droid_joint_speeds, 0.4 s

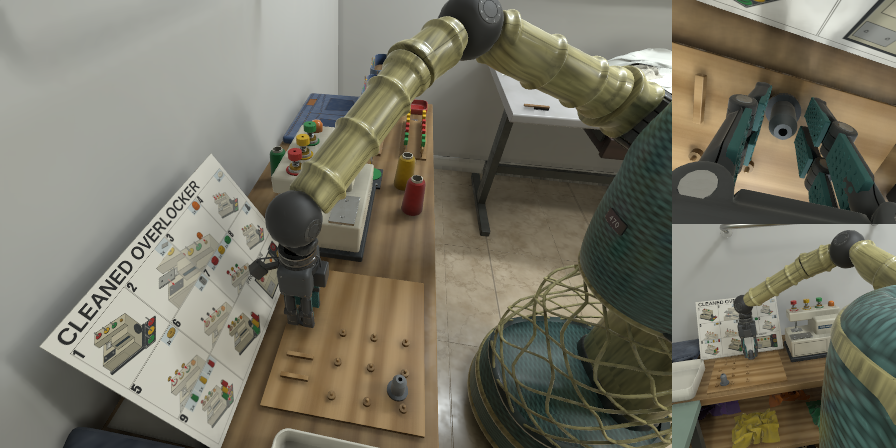R joints 116 -4 47 70 -44 -63 60, 833 174 32, -1 0 -100, -14 -99 0, 35. Torso joints 470. Base. Camera 750 582 617, 4 -75 -66, -100 -5 0

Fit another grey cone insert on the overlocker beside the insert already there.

[0.00, 0.00, 0.00, 0.00, 0.00, 0.00, 0.00, 0.83, 0.000, 0.000, 0.000, 0.000]
